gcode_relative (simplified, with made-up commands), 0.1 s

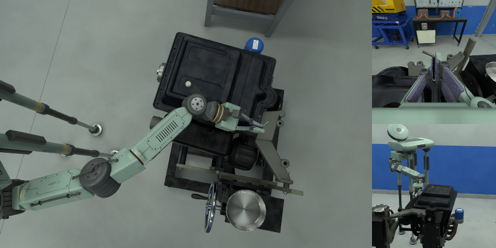R 506 833 1025, 72 61 -31, 65 -76 0, 4. Camera 476 552 1885, -14 9 -99, 56 83 0

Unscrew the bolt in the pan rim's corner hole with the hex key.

G91 G1 X-0.2 Y0.1 Z-1.5 A0.0 B0.0 C0.0 S0.0
